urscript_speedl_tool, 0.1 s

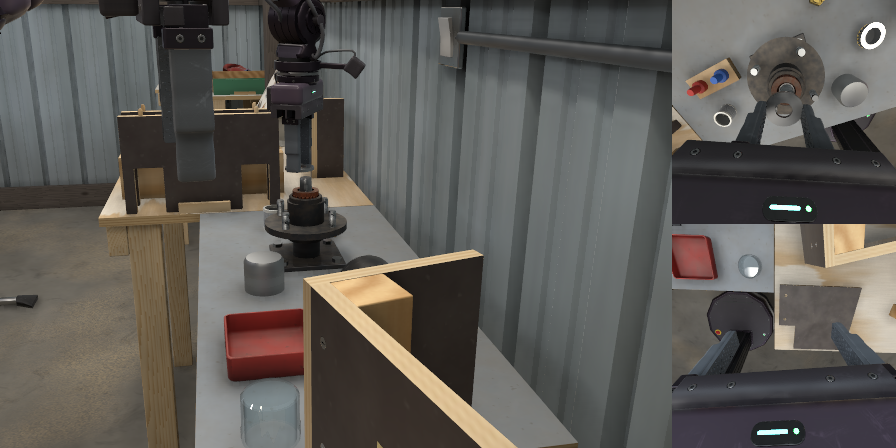R -98 82 425, 0 100 0, 31 0 -95, 110. L -56 223 996, 0 100 0, -27 0 -96, 41. Base. Camera 382, 0 31 95, 100 -1 0

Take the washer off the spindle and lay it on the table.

speedl(in_tool([0.000, 0.000, 0.000, 0.00, 0.00, 0.00]), a=5) # right
rq_move(0) # right
speedl(in_tool([-0.186, -0.048, 0.095, 0.01, -0.01, 0.16]), a=5) # left
rq_move(182) # left
set_base([0.000, 0.000, 0.00])
